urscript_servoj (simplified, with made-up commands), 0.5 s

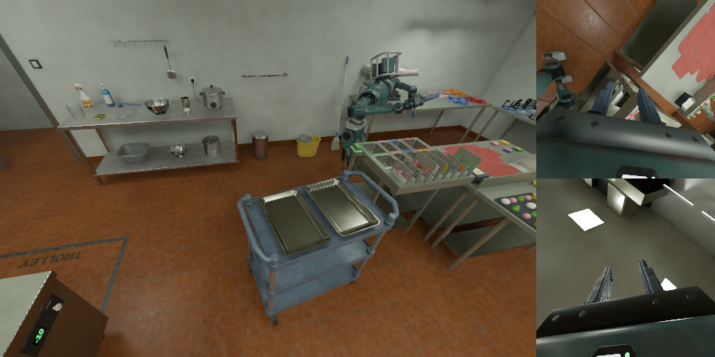R joints 88 95 -69 98 53 19 15, 495 -485 1460, 80 26 54, 0 90 -43, 46. L joints 58 85 -51 138 79 -80 -48, 367 297 1074, 36 -8 -93, 91 -18 37, 42. Torso joints 469. Base. Camera 489 -2187 1882, -46 61 -64, 79 62 3
right: servoj([1.5429, 1.6515, -1.2129, 1.7111, 0.9243, 0.3254, 0.2638])
right: rq_move(148)
left: servoj([1.0134, 1.4791, -0.8969, 2.4089, 1.3778, -1.3976, -0.8393])
left: rq_move(157)
set_torso([0.469])
set_base([0.000, 0.000, 0.0000])

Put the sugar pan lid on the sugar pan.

right: servoj([1.3946, 1.7453, -1.3212, 1.5186, 0.8011, 0.5536, 0.2383])
left: servoj([1.0135, 1.4783, -0.8969, 2.4086, 1.3773, -1.3985, -0.8390])
set_base([0.000, 0.000, -0.0002])
